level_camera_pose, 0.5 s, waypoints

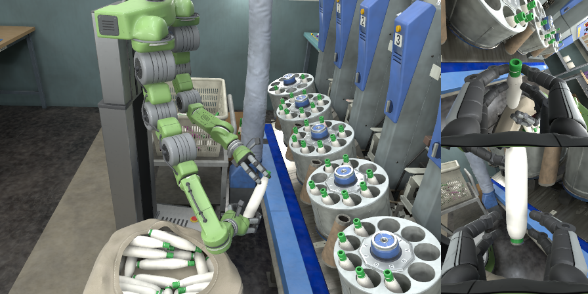R 124 853 995, 44 35 83, 86 11 -50, 50, tips 19 -33 147, 18 33 147, -18 33 147, -18 -33 146. L 182 750 1075, 61 36 -71, -39 -65 -66, 13, tips 19 15 145, 18 -14 145, -18 -18 146, -18 18 145. Base. Camera 1566, 2 50 87, 100 -3 0
R531713499544535583586511450050t500500500i500500500m500500500r500500500 L546687519561536429461435434013t500500500i500500500m500500500r500500500 B500500500

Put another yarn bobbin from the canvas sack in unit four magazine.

R528711492544535583586511450050i500501500 L547685518562536431461437433001t500489496i500516493m500521491r500479491
